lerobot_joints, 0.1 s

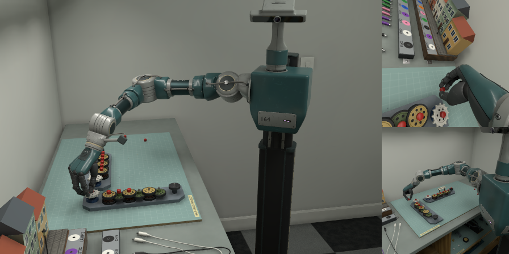R joints 29 86 -39 91 73 -45 21, 514 -519 89, 1 -1 -100, 98 -19 1, 6, tips 15 34 125, 25 54 126, 6 56 126, -10 40 62, -22 39 56. Torso joints 682. Base. Camera 1489 214 702, -89 -34 -32, -35 94 -1
{"j1.pos": 29.0, "j2.pos": 86.4, "j3.pos": -38.6, "j4.pos": 90.9, "j5.pos": 73.4, "j6.pos": -44.7, "j7.pos": 20.5, "grip.pos": 7, "thumb_x.pos": 14.8, "thumb_y.pos": 33.9, "thumb_z.pos": 124.5, "index_x.pos": 24.7, "index_y.pos": 54.5, "index_z.pos": 125.7, "middle_x.pos": 5.9, "middle_y.pos": 56.2, "middle_z.pos": 125.6, "ring_x.pos": -10.0, "ring_y.pos": 40.3, "ring_z.pos": 62.4, "little_x.pos": -21.6, "little_y.pos": 39.5, "little_z.pos": 55.9, "t1.pos": 681.6, "forward.pos": 0.0, "left.pos": 0.0, "turn_left.pos": 0.0}

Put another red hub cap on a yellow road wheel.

{"j1.pos": 24.6, "j2.pos": 97.3, "j3.pos": -42.3, "j4.pos": 103.2, "j5.pos": 78.9, "j6.pos": -35.7, "j7.pos": 21.4, "grip.pos": 0, "thumb_x.pos": 15.4, "thumb_y.pos": 38.9, "thumb_z.pos": 122.9, "index_x.pos": 23.8, "index_y.pos": 51.4, "index_z.pos": 124.7, "middle_x.pos": 5.9, "middle_y.pos": 54.5, "middle_z.pos": 124.9, "ring_x.pos": -10.1, "ring_y.pos": 40.5, "ring_z.pos": 62.8, "little_x.pos": -21.3, "little_y.pos": 39.5, "little_z.pos": 55.8, "t1.pos": 681.6, "forward.pos": 0.0, "left.pos": 0.0, "turn_left.pos": 0.0}
